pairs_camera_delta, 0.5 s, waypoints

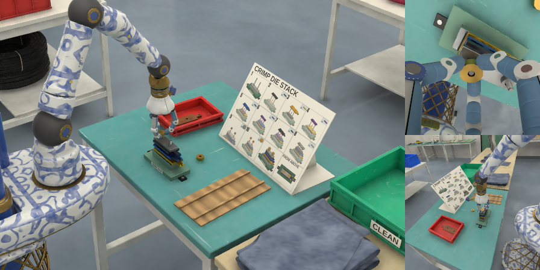R -139 -9 2127, 0 84 55, 58 45 -68, 20, tips 0 -18 144, 16 5 144, -16 11 145. Base. Camera 1279, 1 -84 -55

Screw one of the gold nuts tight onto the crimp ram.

position x=+31 y=-31 z=-19 rotation rx=-0.1 ry=-17.1 rz=-11.3 grip=+14 thumb thumb_x=+0 thumb_y=-7 thumb_z=+2 index index_x=+7 index_y=+7 index_z=+2 middle middle_x=-7 middle_y=+2 middle_z=+1 | base forward=+0 left=+0 turn_left=+0.0
